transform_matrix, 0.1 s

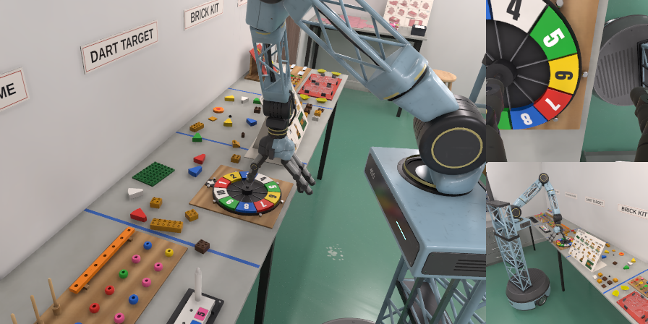R 367 -347 78, -6 4 -100, -94 34 7, 152, tips 0 -89 177, 30 119 162, 0 89 178, -30 122 159. Base. Camera 521 734 826, -3 -85 -53, -100 0 6
matrix: -0.343 -0.937 -0.057 0.367 -0.939 0.342 0.038 -0.347 -0.016 0.067 -0.998 0.078; gripper: 0.152; thumb: 0.000 -0.089 0.177; index: 0.030 0.119 0.162; middle: 0.000 0.089 0.178; ring: -0.030 0.122 0.159
base: 0.000 0.000 0.000

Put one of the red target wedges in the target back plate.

thumb: 0.000 -0.093 0.176; index: 0.030 0.125 0.157; middle: 0.000 0.090 0.178; ring: -0.030 0.125 0.157
